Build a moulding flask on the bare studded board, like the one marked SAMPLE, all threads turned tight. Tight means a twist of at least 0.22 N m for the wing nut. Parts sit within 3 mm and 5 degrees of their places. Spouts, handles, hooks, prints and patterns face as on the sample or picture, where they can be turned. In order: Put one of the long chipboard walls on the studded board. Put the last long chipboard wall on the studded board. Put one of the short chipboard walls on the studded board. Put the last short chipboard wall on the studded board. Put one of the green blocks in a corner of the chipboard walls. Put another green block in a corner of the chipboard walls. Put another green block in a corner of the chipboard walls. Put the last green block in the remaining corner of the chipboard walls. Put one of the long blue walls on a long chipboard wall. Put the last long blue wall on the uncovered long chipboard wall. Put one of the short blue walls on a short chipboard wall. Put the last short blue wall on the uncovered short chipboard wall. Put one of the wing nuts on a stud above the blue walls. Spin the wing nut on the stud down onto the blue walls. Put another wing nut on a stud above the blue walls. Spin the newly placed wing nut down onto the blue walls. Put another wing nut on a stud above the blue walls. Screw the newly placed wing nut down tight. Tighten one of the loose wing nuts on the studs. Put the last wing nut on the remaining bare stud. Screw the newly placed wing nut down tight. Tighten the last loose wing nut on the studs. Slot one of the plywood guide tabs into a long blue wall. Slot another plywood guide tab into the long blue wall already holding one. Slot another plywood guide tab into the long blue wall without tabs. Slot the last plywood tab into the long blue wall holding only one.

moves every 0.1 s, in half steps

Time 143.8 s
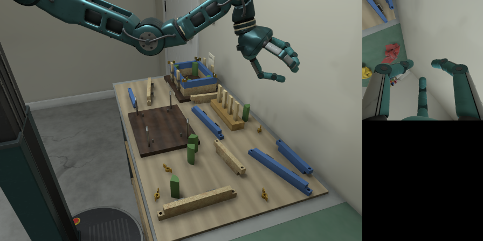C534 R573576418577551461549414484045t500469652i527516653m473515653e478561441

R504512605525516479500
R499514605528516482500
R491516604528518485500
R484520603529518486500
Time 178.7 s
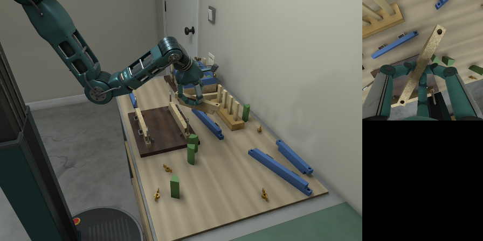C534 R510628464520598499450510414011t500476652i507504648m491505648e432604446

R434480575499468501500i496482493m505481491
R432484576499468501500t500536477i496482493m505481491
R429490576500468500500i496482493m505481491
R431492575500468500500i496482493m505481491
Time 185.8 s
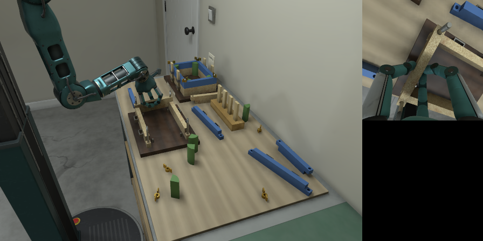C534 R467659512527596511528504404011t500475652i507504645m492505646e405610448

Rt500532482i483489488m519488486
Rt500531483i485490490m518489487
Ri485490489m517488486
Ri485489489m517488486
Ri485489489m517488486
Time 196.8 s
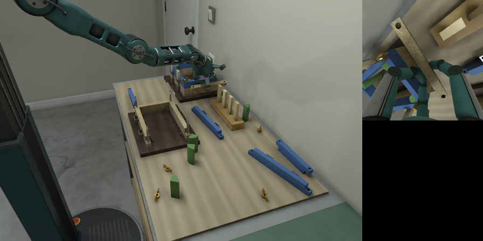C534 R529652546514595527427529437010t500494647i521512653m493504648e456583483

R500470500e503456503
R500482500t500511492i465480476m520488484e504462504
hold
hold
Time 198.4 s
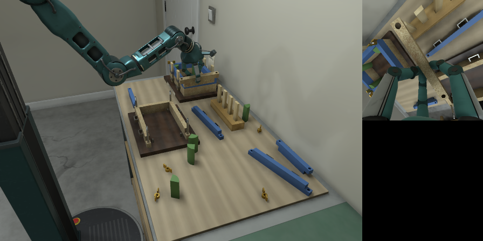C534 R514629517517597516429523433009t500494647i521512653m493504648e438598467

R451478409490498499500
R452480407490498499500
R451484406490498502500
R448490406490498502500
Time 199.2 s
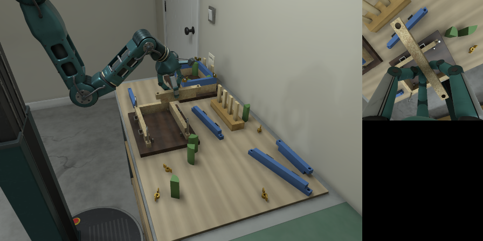C534 R491626476518598503431515429009t500494647i521512653m493504648e417608449

R454528411489498500500
R459544421490498499500
R466558439490498499500
R477562460490498499500
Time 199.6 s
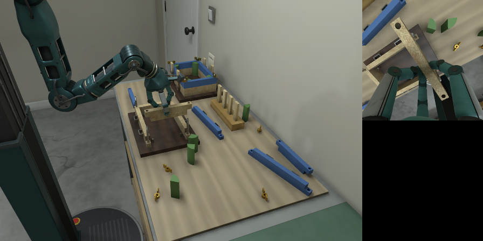C534 R482636460518598496432510427009t500494647i521512653m493504648e402610445

R489552482
R498536496
hold
R500504500
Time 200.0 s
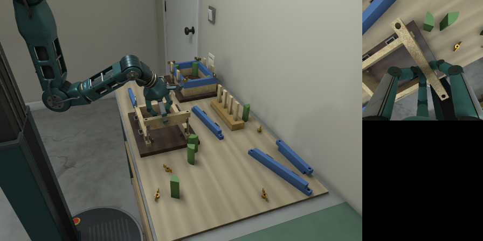C534 R482643459519598495433509427009t500494647i521512653m493504648e397610445

R500500500
hold
R500500500
R500504500499502499500
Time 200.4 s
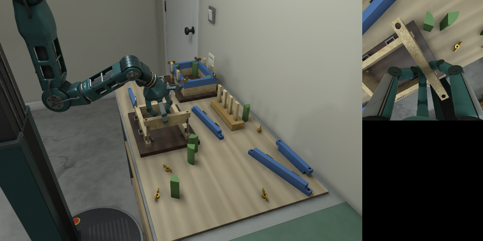C534 R482643459519598495432509427009t500494647i521512653m493504648e397610445

R500508500
R500510500500502500500
R501510499503502500500
R501512499504500501500
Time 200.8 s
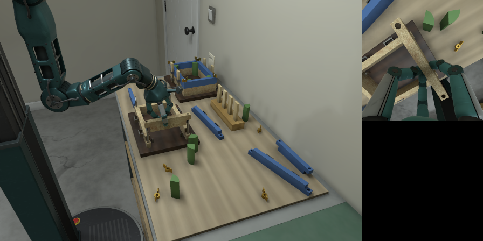C534 R482645458519598495431510428009t500494647i521512653m493504648e396610445

R499516499504500501500
R500518500
R500520500
R500520500
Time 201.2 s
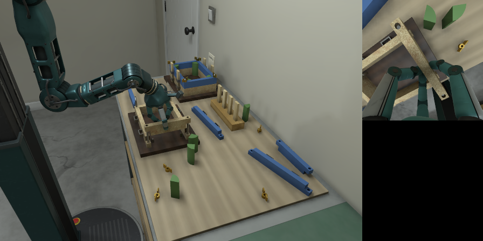C534 R482650458518598497431511428009t500494647i521512653m493504648e395610445

R500514500
hold
hold
hold
R500512500497500500500
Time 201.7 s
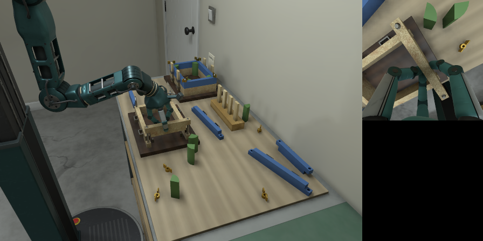C534 R482651458518598497431511428009t500494647i521512653m493504648e394610445

R500528497494500500500
R499538499
R500540500
R501536499
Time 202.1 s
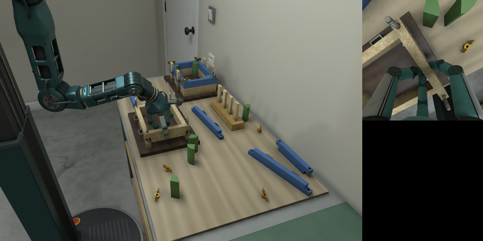C534 R482657458518598494431508428009t500494647i521512653m493504648e394610444

R500528497
R499520499i465480476m520488484
R500514500t500511493
Rt500504497i473484484m512493491
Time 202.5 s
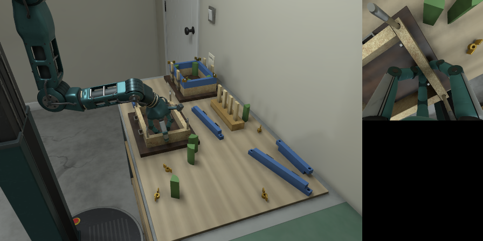C534 R482664458518598494431509428009t500494647i521512653m493504648e393610444

Rt500489503i490494494m495503500
R499500499t500479505i502501499m483510504
Rt500477506i504502499m481511505
R500500500t500483503i505503500m482510504
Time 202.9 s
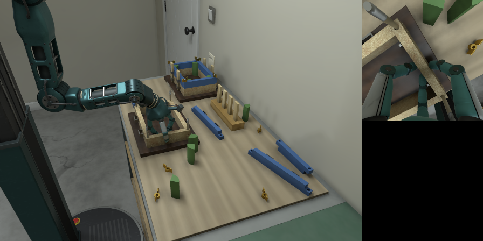C534 R482664458518598494431509428033t500475652i523513652m480512651e393610444

Rt500495501m493504501
Ri501501500m499501500
Rt500502500m502499500
hold
Rt500501500
hold
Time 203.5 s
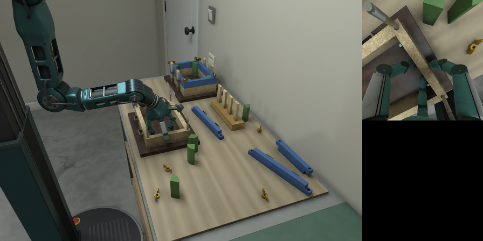C534 R482664458518598494431509428043t500470653i526515652m474515652e393610444

hold
R500484500
R500468500t500499500i501500500m499500500
R500458500
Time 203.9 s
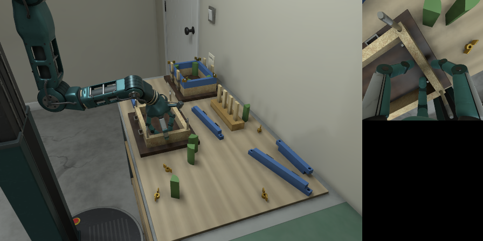C534 R482659458518598494431509428043t500470653i526515652m474515652e393610444

R501454499
R508442497499500501500
R518434495496500502500
R542438487494500503500
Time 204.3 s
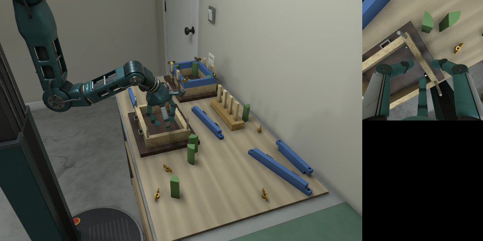C534 R485646457518598493431507428044t500470653i526515652m474515652e398610445

R564452480493500505500
R580480473492500506500
R584510471492500506500
R575528474490500505500
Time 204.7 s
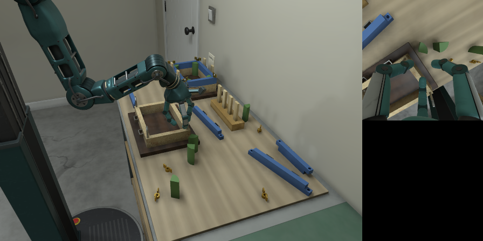C534 R502644451513598487431500427044t500470653i526515652m474515652e417608445

R560532479492500503500
R539530484494500503500
R522524491496500502500
R511514497
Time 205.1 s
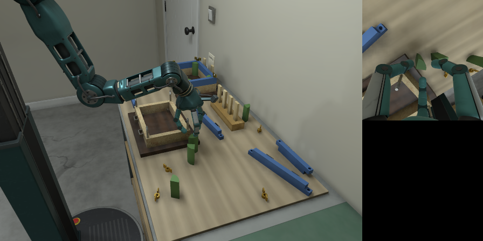C534 R509650448511598482431495428044t500470653i526515652m474515652e426606445

hold
hold
hold
R500506500
R500514500501498499500
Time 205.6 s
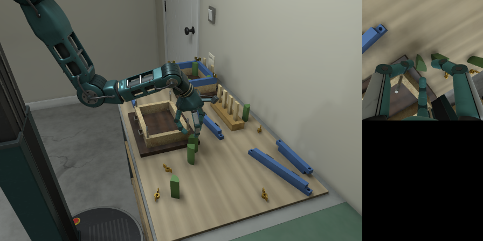C534 R510651448512598483431495427044t500470653i526515652m474515652e426606445

R499520501
R497524500
R500526500
R500526500
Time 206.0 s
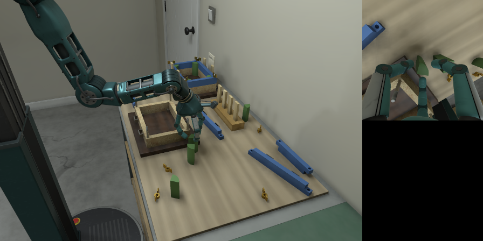C534 R510656448512598483432496427044t500470653i526515652m474515652e425606445

R500520500
R500514500
hold
hold
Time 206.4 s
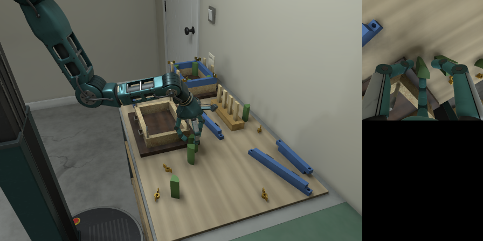C534 R510659448512598483432496427044t500470653i526515652m474515652e425606445

Rt500503500i498499500m502499500
Rt500509500i493496500m507496500
Rt500512500i490494500m510494500
Rt500512500i490494500m511494500
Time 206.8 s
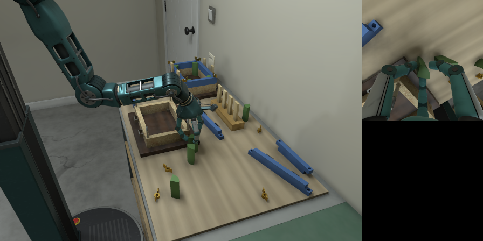C534 R510659448512598483432496427026t500480653i519511653m481511653e425606445

Rt500506500i491495500m509495500
Rt500503500i498499500m502499500
Rt500511494i486492492m514492492
Rt500521487i474485481m526485481
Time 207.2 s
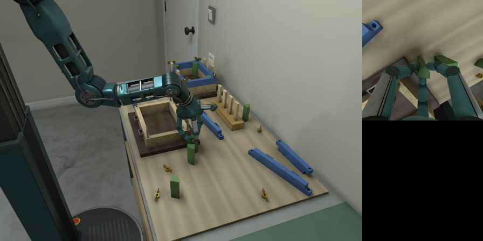C534 R510659448512598483432496427018t500484652i516509653m484509653e425606445

Rt500526484i468482475m532482475
R500494500t500526484i467481474m533481474
R500488500t500526483i467481473m533481473
R500478500
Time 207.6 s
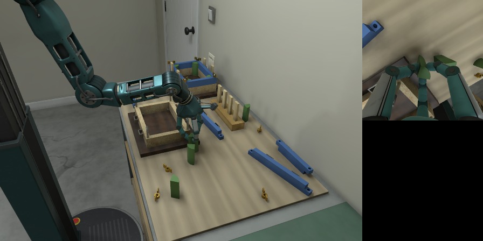C534 R510657448512598483432496427017t500485651i515509652m485509652e425606445

R500470500t500526484
R500466500
R500466500
R500470500
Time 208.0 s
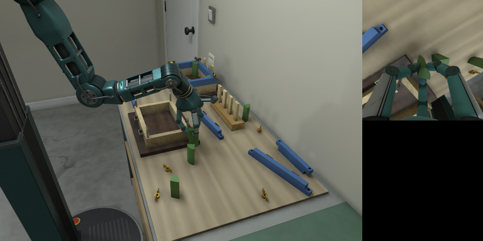C534 R509650448512598483432496427017t500485651i515509652m485509652e426606445

R500476500
R500486500
hold
hold
hold
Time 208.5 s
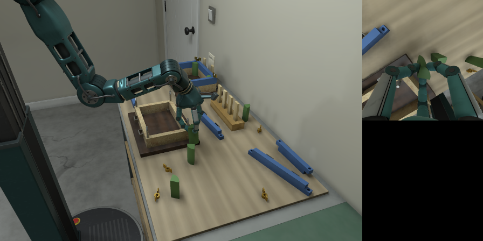C534 R509648448512598483432496427017t500485651i515509652m485509652e426606445

R499476501499498501500
R496452504499494501500
R486434515501490501500
R473424527501484501500
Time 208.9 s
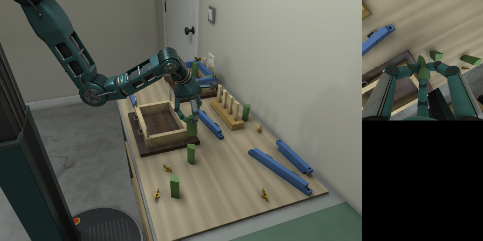C534 R507636450512598484436495423017t500485651i515509652m485509652e428605445

R456430544500480503500
R441444558502476504500
R433464566502474504500
R429480571502474504500
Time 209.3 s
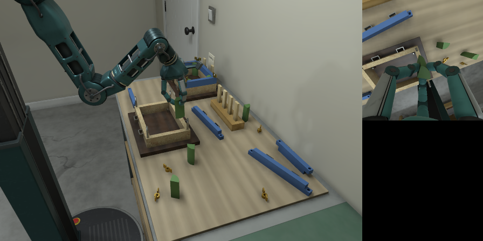C534 R495625463514598487452495413017t500485651i515509652m485509652e426606448

R427494574500474506500
R427504574502474504500
R428512572503474503500
R428518572502474504500
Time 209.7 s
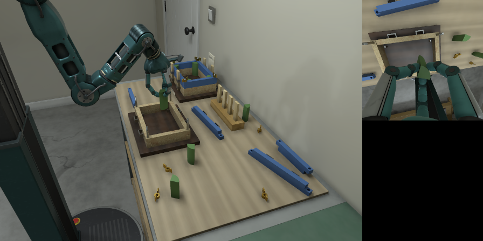C534 R479627480514599490470495405017t500485651i515509652m485509652e417608450

R428524572502474504500
R429528571503476503500t500525485i466481473m534482473
R431530569501474501500
R433534566501472501500
